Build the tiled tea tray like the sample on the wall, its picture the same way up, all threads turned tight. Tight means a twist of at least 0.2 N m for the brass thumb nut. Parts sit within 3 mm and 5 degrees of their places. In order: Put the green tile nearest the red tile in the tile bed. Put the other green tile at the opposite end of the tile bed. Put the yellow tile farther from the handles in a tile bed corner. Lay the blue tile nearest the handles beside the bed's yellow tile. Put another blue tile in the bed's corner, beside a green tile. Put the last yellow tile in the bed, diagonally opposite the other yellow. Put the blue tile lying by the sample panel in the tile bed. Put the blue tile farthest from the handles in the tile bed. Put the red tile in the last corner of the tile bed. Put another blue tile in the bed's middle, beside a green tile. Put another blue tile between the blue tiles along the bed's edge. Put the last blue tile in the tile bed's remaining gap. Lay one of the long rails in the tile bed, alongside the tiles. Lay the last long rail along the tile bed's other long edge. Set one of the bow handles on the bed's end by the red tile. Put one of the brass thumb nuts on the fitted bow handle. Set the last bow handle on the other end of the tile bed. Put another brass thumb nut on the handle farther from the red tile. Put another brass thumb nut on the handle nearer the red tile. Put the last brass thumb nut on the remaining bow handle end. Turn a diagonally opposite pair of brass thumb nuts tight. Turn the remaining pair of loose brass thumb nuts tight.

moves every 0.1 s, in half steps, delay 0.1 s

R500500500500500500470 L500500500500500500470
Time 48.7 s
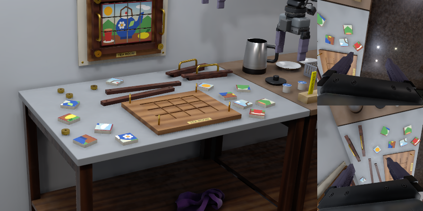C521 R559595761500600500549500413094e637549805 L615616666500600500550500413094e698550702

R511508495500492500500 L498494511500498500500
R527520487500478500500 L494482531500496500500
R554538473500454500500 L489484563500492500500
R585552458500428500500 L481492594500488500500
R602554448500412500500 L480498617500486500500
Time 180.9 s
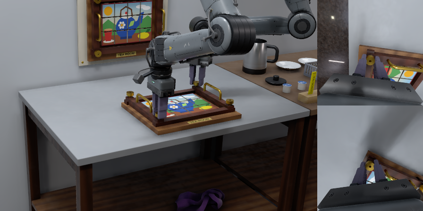C521 R545662720500600500586500450024e634598712 L510662640501600500461500592025e551576567

R503500501500616500500 L498500501501582502500
R503500501500618500500 L498500501500582500500
R503500501499618498500 L498500501500582500500
R502500499499618498500 L498500501501582502500e421498483
R502500499500618500500 L498500501501582502500
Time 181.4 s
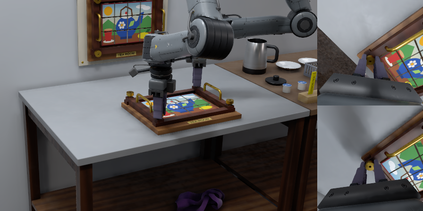C521 R545662720500600500504500400024e635598717 L510662640501600500530500595025e536577563

R502500499500616500500 L499500503500582500500
R502500499499616498500 L499500503500582500500e417496495
R502500499498616501500 L499500503503582501500
R502500499500616500500 L499500503502582499500e419490501
R502500499500618500500 L499500503500582500500
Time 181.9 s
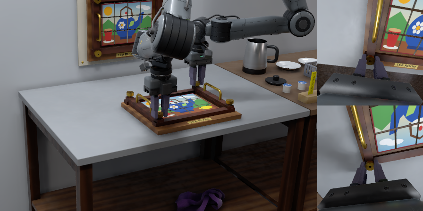C521 R545662720500600500407500463024e633598721 L510662639500600500592500538025e513576561

R502500499498618501500 L501500502500582500500e436492509
R502500499498616501500 L501500502500582500500
R502500499500616500500 L501500502500580500500e451492509
R502500499500614500500 L501500502500574500500
R502500499498596501500e486504504 L501500502500554500500
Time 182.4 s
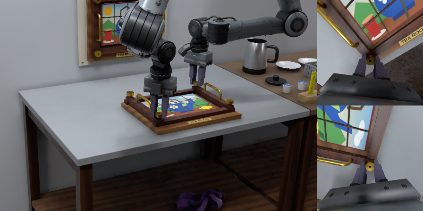C521 R545662720500600500426500568024e627600726 L510662640500600500592500462025e496573563

R502500499498574501512e496502498 L501500502500536500512
R502500499500546500500 L501500502500522500500
L501500502500512500500e484496506
R500500500500476500500 L501500502500492500500e483494504
R498500501500440500500 L501500502500468500500e498500501
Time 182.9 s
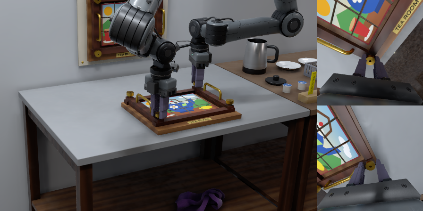C521 R545662720500600500476500597036e625600728 L510662640500600500575500433025e490572565

R501500502500410500500 L503500501500438500500
R501500502500390500500 L502500499500414500500
R502500499500384500500 L502500499500400500500e557512484
R499500498500382500500 L500500500500394500500
R500500500500382500500 L500500500500392500500e575512486
